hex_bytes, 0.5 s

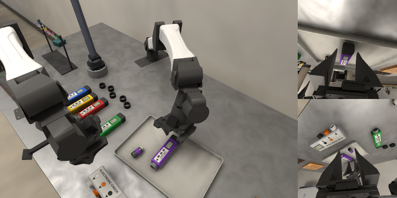R -177 502 262, 36 92 17, -41 -2 91, 42. L 90 581 371, -26 91 -33, 78 0 -62, 56. Camera 620, 0 72 69, 100 0 0

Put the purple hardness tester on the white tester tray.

80180080080080080071793774F3DD7C180B73E3FF
